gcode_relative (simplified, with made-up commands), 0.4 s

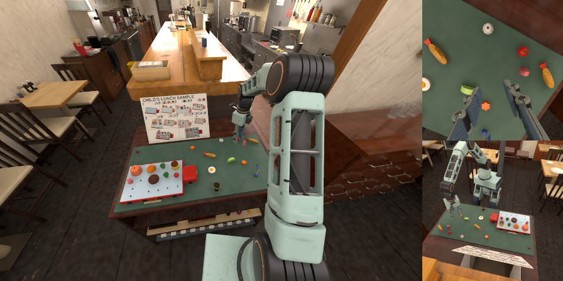R 596 37 140, 0 0 -100, 83 -56 0, 43. Base. Camera 1 142 707, 70 6 -71, 8 -100 0

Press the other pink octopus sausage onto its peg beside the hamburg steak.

G91 G1 X54.9 Y-46.2 Z-31.4 A0.0 B0.4 C-8.0 S43.2
